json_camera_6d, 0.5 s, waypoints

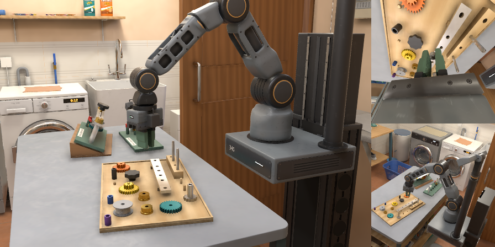R -118 58 1132, 0 97 23, 71 -17 69, 13. Base. Camera 439, 0 -97 -24
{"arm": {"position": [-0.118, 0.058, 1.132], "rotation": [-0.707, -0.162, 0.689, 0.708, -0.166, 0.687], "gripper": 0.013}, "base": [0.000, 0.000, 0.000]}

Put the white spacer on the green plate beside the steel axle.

{"arm": {"position": [-0.150, -0.016, 1.316], "rotation": [-0.689, -0.173, 0.704, 0.725, -0.170, 0.668], "gripper": 0.000}, "base": [0.000, 0.000, 0.000]}
